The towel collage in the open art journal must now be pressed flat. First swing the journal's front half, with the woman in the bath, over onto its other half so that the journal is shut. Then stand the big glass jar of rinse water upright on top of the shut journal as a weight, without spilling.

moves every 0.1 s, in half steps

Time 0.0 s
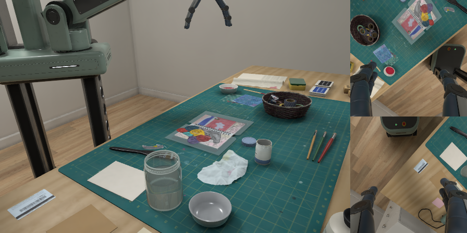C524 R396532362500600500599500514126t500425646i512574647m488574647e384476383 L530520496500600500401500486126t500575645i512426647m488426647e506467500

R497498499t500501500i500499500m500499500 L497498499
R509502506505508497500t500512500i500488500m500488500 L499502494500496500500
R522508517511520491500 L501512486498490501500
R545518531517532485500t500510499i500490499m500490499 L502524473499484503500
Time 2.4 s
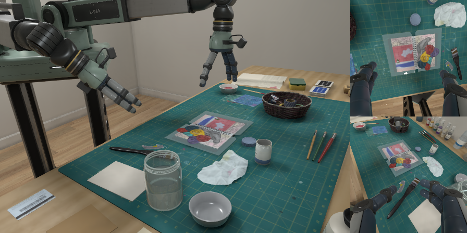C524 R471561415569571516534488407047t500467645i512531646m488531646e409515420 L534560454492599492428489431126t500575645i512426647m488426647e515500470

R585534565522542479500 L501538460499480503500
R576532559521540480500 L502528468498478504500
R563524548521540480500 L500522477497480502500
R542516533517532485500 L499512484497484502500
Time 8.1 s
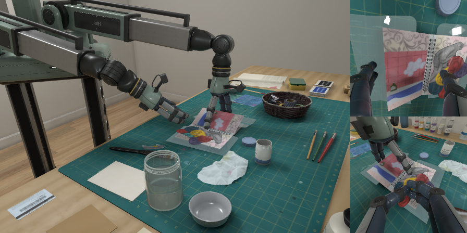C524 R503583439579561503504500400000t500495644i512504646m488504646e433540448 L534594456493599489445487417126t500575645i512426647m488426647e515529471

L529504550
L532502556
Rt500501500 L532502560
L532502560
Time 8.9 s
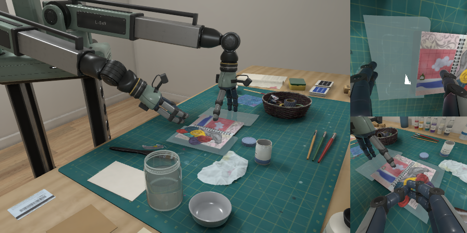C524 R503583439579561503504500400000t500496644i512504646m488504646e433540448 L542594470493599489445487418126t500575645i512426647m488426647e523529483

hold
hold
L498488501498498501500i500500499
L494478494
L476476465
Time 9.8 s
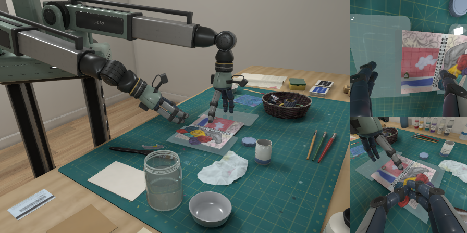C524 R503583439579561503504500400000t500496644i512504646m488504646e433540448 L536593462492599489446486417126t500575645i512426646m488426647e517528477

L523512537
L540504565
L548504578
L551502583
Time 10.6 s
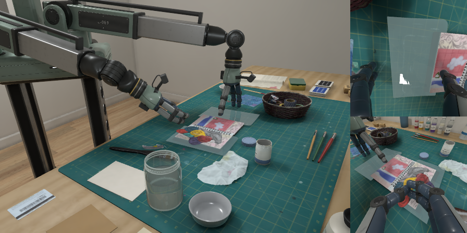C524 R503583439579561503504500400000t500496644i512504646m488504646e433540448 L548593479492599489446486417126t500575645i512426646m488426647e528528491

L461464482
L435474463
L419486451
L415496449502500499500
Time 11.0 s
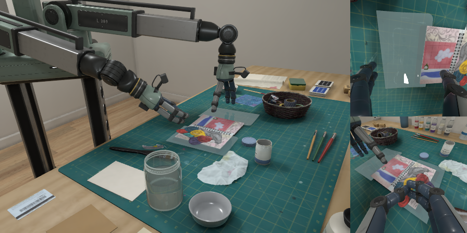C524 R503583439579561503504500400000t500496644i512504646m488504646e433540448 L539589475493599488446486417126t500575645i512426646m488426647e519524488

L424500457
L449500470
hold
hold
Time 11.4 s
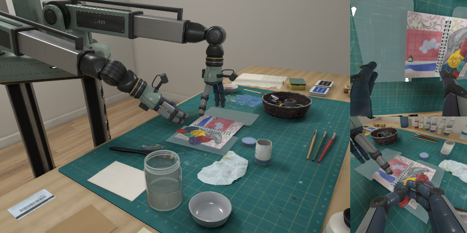C524 R503583439579561503504500400000t500496644i512504646m488504646e433540448 L530589469493599489446487417126t500575645i512426646m488426647e510525483

hold
L497498499
hold
L510500494
L533502482500502500500
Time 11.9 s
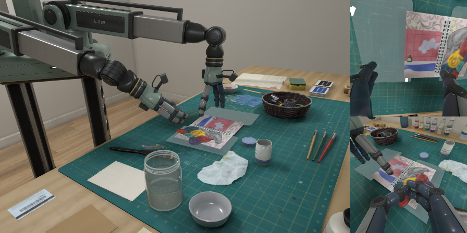C524 R503583439579561503504500400000t500496644i512504646m488504646e433540448 L530589469493599489446487417126t500575645i512426646m488426647e510525483

L550508474
L552516473
L539524479498502501500
L522526486
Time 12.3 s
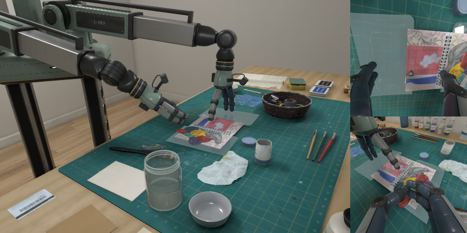C524 R503583439579561503504500400000t500496644i512504646m488504646e433540448 L538592465492599489445486418126t500575645i512426646m488426647e518527479

L513522494
L509512504
L509504511
L510504517
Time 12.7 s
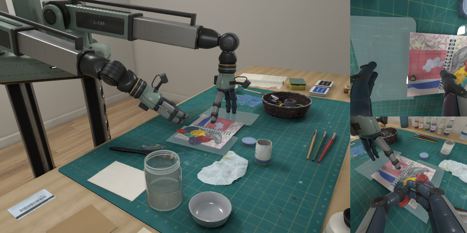C524 R503583439579561503504500400000t500496644i512504646m488504646e433540448 L540594465492599489444487418126t500575645i512426646m488426647e521529479

L514504522
L516502526
L517502527
L518502529
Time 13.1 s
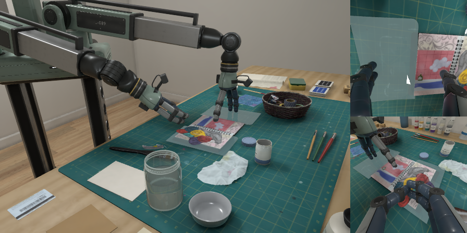C524 R503583439579561503504500400000t500496644i512504646m488504646e433540448 L542594469493599490444487418126t500575645i512426646m488426647e523529482

L518502529
L518502529
L515502524
hold
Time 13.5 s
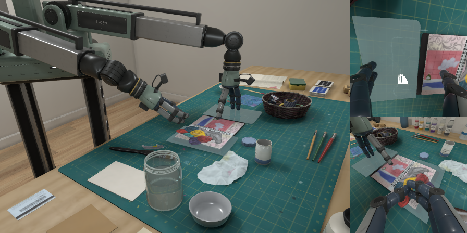C524 R503583439579561503504500400000t500496644i512504646m488504646e433540448 L545594473493599489444487418126t500575645i512426646m488426646e526529486

L502502508i500501501
hold
hold
hold
L501502506
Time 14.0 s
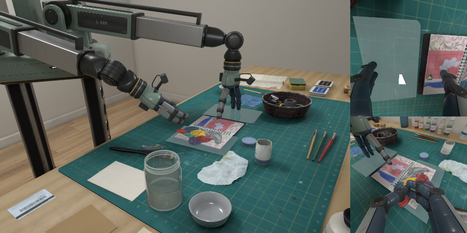C524 R503583439579561503504500400000t500496644i512504646m488504646e433540448 L546594474493599489444487418126t500575645i512426647m488426647e526529486

L507502512
L512502519
L514502522
L514502522
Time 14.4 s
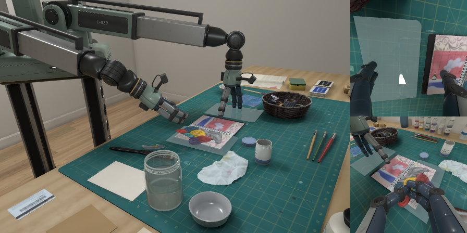C524 R503583439579561503504500400000t500496644i512504646m488504646e433540448 L548594477493599489444487418126t500575645i512426647m488426647e528529488

L510500520
L506488513i500501500
L499474506
L481466493
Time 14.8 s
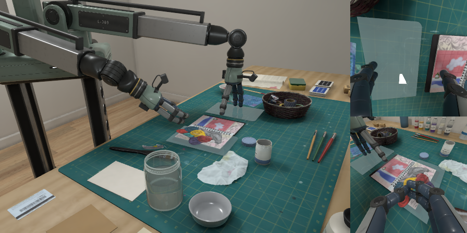C524 R503583439579561503504500400000t500496644i512504646m488504646e433540448 L549592479492599489444486418126t500575645i512427647m488426647e529528491

L460464480i500499499
L431474465
L414486456502500499500i500499500
L411496454
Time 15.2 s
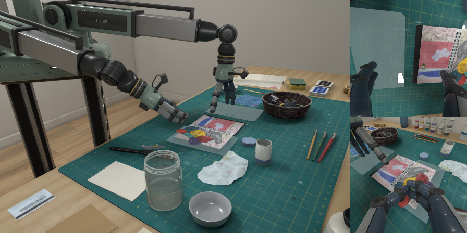C524 R503583439579561503504500400000t500496644i512504646m488504646e433540448 L538589473492599489445487418126t500575645i512426646m488426647e520525487

L421500459
L447500474
hold
hold
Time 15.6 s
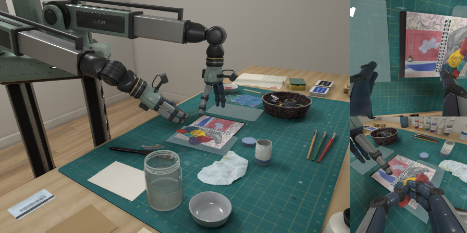C524 R503583439579561503504500400000t500496644i512504646m488504646e433540448 L530589469493599489444487418126t500575645i512426647m488426647e510525483

L496498498
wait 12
Lt500495500i500506500m500506500
Lt500488500i500512500m500512500
Lt500488500i500511500m500511500
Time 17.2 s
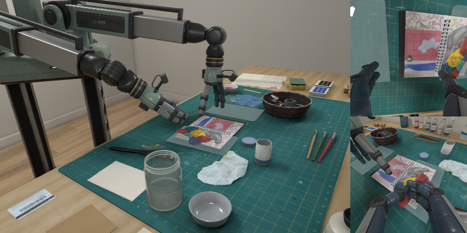C524 R503583439579561503504500400000t500496644i512504646m488504646e433540448 L530589469492599489444487418119t500569646i512433647m488433647e510525483

Lt500490499i500510499m500511499
Ri500499500m500499500 Lt500493500i500510500m500511500
Lt500495500i500511500m500511500
Lt500495500i500511500m500512500
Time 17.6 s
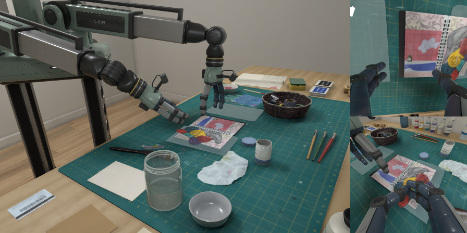C524 R503583439579561503504500400000t500496644i512504646m488504646e433540448 L530589469492599489444487418094t500558646i512446647m488447647e510525483

Rt500501500 Lt500494500i500511499m500512497
Lt500492500i500511494m500512492
Lt500491500i500512488m500514485
Lt500491497i500512485m500511487
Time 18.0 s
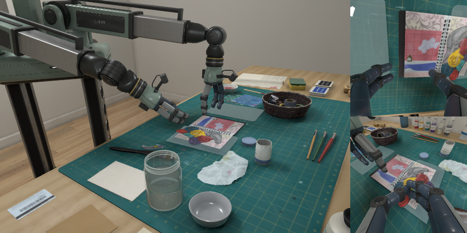C524 R503583439579561503504500400000t500496644i512504646m488504646e433540448 L530589469492599489444487418069t500549646i512462641m488464638e510525483

Lt500491494i500506492m500503493
Lt500491490i500503495m500502497
Lt500488487i500502498m500501499
Lt500487494i500504497m500504498
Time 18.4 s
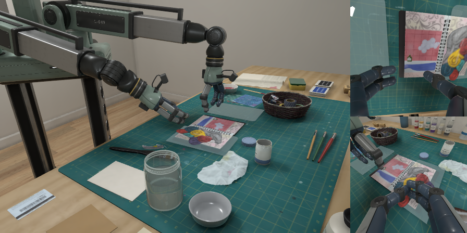C524 R503583439579561503504500400000t500496644i512504646m488504646e433540448 L530589469492599489444487418049t500536635i512469631m488470631e510525483

Lt500502501i500501500m500501500
Lt500502498
Lt500501496m500499501
Lt500497496
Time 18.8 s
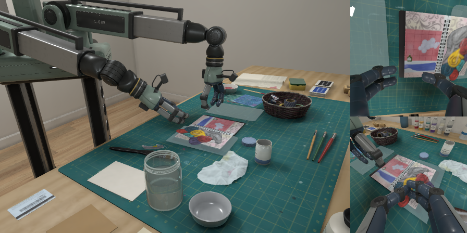C524 R503583439579561503504500400000t500496644i512504646m488504646e433540448 L530589469492599489444487418045t500533631i512470631m488471631e510525483

Lt500493499i500506498m500506498
R499498498 Lt500499499i500500499m500499500
R499502491 L497500499i500499500m500499500
R500506481 L497502499m500497501
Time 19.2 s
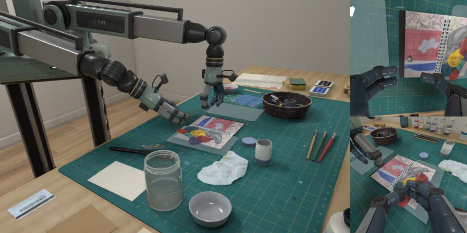C524 R503584438579561503504500400000t500496644i512504646m488504646e433540447 L530589469492599489444487418042t500531629i512471630m488471630e510525483

R498508482 L497504499
R500510488 L497506499
R498510497 L497508499
R499512498 L499508498
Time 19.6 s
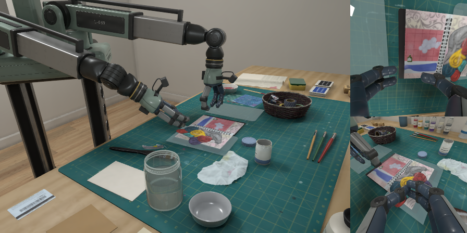C524 R503585437579561503504500400000t500496644i512504646m488504646e434541446 L529591469492599489444487418043t500531629i512471630m488471631e510526483

R497514499 L499510498
R499514498 L500512500
R499514498 L498514501
R499512498 L498514501
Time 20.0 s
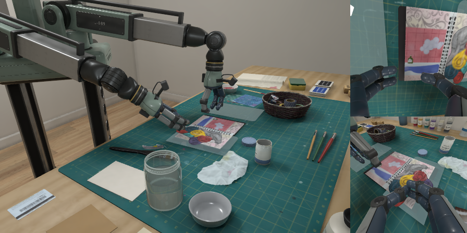C524 R504588436579561503504500400000t500496644i512504646m488504646e434544445 L530593469492599489444487418043t500531629i512471630m488471631e510528483

R497512499 L499516498
R497512499 L499516498
R498514501 L499518498
R500516500 L497518499
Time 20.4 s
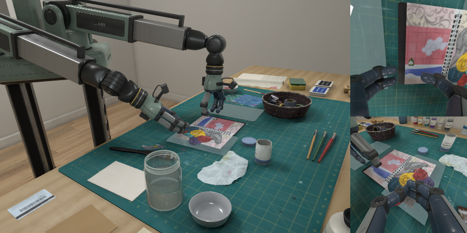C524 R503591436579561503504500400000t500496644i512504646m488504646e434546445 L530596469492599489444487418043t500531629i512471630m488471631e510530483

R500518500 L498518501
R499520498 L498516501
R497520499 L500514500
R497518499 L499510498
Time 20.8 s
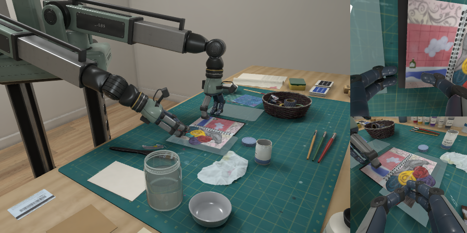C524 R504593436579561503504500400000t500496644i512504646m488503646e434548445 L530599469492599489444487418043t500531629i512471630m488471631e511533483

R497516499t500512494i500490495m500491496
Rt500523486i500481490m500482491
Rt500528480i500477486m500478487 L499502498
hold
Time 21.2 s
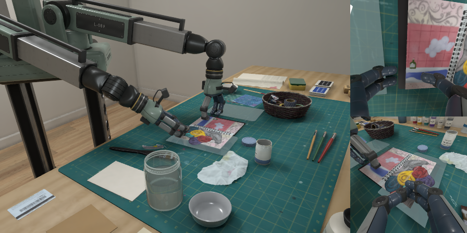C524 R504594436580561503504499400000t500502642i512499644m488500644e434549445 L530600469493599489444487418043t500531629i512471630m488471630e511533483

Rt500524483
Ri500482489
Li500499501
R498512504m500481490 Lm500499501
Rm500482490
L497500495
L491500489i500498501
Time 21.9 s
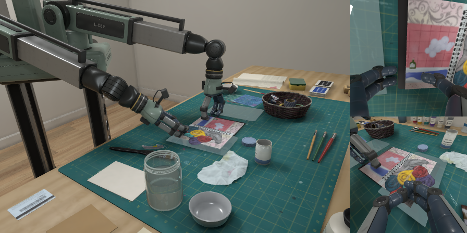C524 R503594436579561503504500400000t500502641i512499644m488498643e434549445 L529600469493599490444487418044t500531629i512470630m488470630e511533483

L489500486
L488500484
L492498486
L494492490
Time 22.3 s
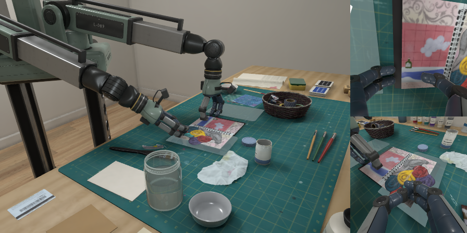C524 R503594436579561503504500400000t500502641i512499644m488498642e434549445 L528599468493599490444488418047t500531629i512467631m488467631e509533482

L495486491i500502500
L496478493i500504499m500504499
L496468493
L494460490502500499500i500506498m500506498
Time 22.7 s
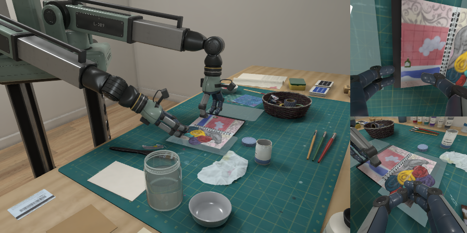C524 R503594436579561503504500400000t500503641i512499644m488498642e434549445 L528596467493599490445487418048t500531629i512466632m488466632e509531481

L492452486
L488448481503500498500i500507498m500507498
L484444477505500497500i500508498m500508498
L484444477509498495500i500501500m500501500
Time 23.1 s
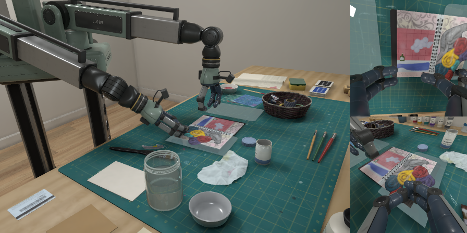C524 R503594436579561503504500400000t500503641i512499644m488498642e434549445 L526588465494600492444490417041t500531629i512473630m488473630e507524479

L486456481507500496500i500498500m500498500
L492472486i500497501m500497501
L496488493502500499500
Rt500521485
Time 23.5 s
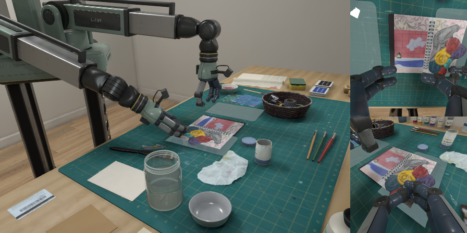C524 R503594436579561503504500400000t500503641i512499644m488498642e434549445 L525583463496600494444493417044t500531629i512470631m488471631e504520476

L499498498
hold
hold
hold
L502500499
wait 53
L506516510
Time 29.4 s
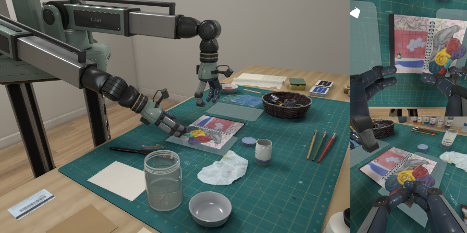C524 R503594436579561503504500400000t500503641i512499644m488498642e434549445 L525584463496600494445493417044t500531629i512470631m488470631e505520475

L516534523498500501500
L522558531497502502500
L523570533495502503500
L518568526495502503500
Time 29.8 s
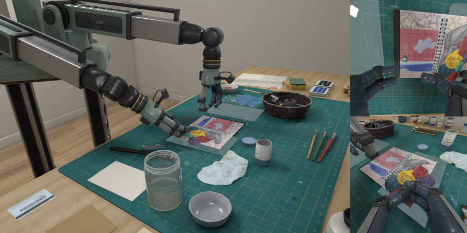C524 R503594436579561503504500400000t500503641i512499644m488498642e434549445 L528591467495600493444491418044t500531629i512470631m488470631e508526480

L512556516
L505538509497500502500
L501526502497500502500
L495514496
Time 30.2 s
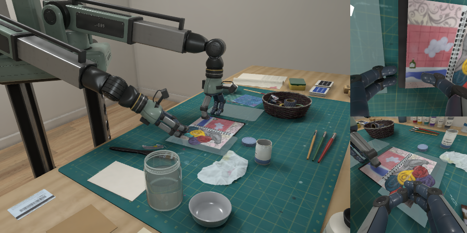C524 R503594436579561503504500400000t500503641i512499644m488498642e434549445 L530599469493599490444488418044t500531629i512470631m488470631e511533482

L491508489
L489504486
L490504483
L492504486
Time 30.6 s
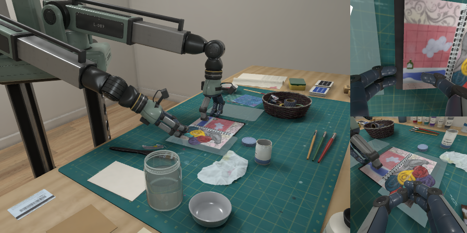C524 R503594436579561503504500400000t500503641i512499644m488498642e434549445 L529600468493599490444488418045t500531629i512470630m488470630e510533481

L494504490498500501500
L495504491
Li500503500
Lm500503500
Li500504500m500504500
hold
Li500505500m500505500
hold
Li500506500
Lm500506500
Li500506500
Li500506500
Li500507500m500506500
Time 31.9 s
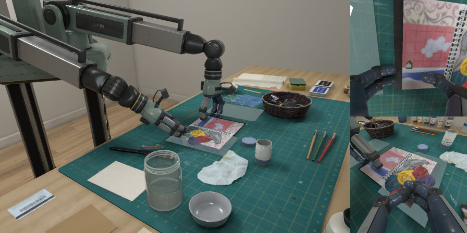C524 R503594436579561503504500400000t500503641i512499644m488498642e434549445 L529600468494599490444488418045t500531629i512469631m488469631e509533481

hold
L495504491m500506500
L495502491
L495498491m500506499
L495492491i500507499
L495486491
L495478491i500507498m500507498
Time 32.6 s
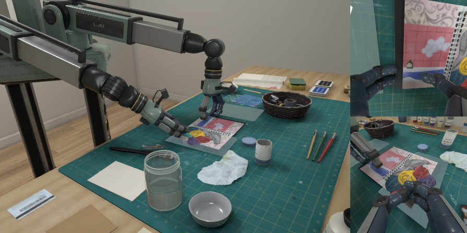C524 R503594436579561503504500400000t500503641i512499644m488497642e434549445 L529598467493599490444487418044t500531629i512470632m488470632e509533481

L493472493
L493466493
L494464490502500499500i500505497m500505498
L494472490m500504498
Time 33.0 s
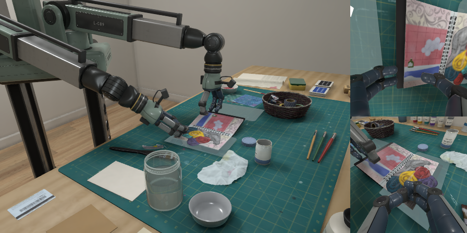C524 R503594436579561503504500400000t500503641i512499644m488497642e434549445 L528593467493599490444488418042t500531629i512472631m488472631e509529481

Li500504498
hold
Li500503498m500503499
hold
Li500503499m500502499
Li500503499
hold
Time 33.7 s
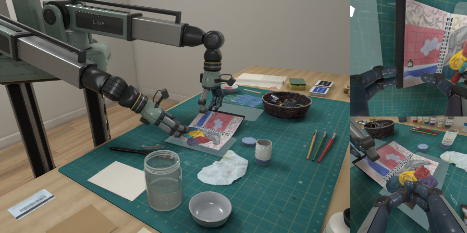C524 R503594436579561503504500400000t500503641i512499644m488497641e434549445 L528592466494599490444488418043t500531629i512471630m488471630e508527480

Li500503499
hold
Rm500485492 Li500502500m500502500
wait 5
L495482491
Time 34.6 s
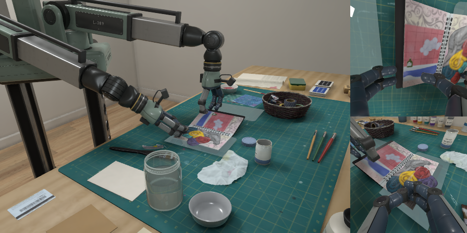C524 R503594436579561503504500400000t500503641i512499644m488497641e434549445 L528592466494599490444488418044t500531629i512470630m488470631e508527480

L492466486503502498500
L485452479507502496500
L482450474509500495500
L484462477
